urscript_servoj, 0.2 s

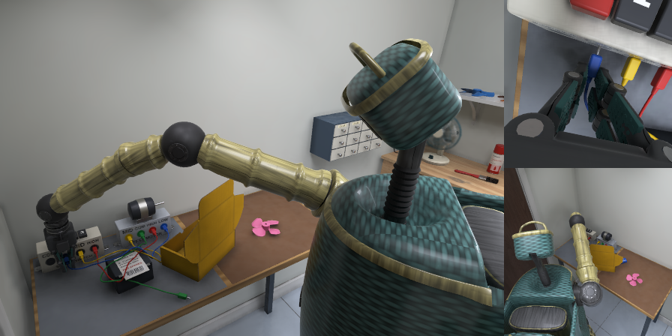R joints 113 -12 3 56 -5 -51 52, 990 -43 54, 11 -8 -99, -60 -80 -1, 13. Torso joints 660. Base. Camera 142 582 820, 29 -86 -42, -94 -33 3
servoj([1.9655, -0.2162, 0.0506, 0.9745, -0.0805, -0.8911, 0.9103])
rq_move(226)
set_torso([0.660])
set_base([0.000, 0.000, 0.0000])

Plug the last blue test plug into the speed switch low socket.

servoj([1.9595, -0.2136, 0.0462, 0.9618, -0.0823, -0.8957, 0.9099])
rq_move(255)
set_base([0.000, 0.000, -0.0005])
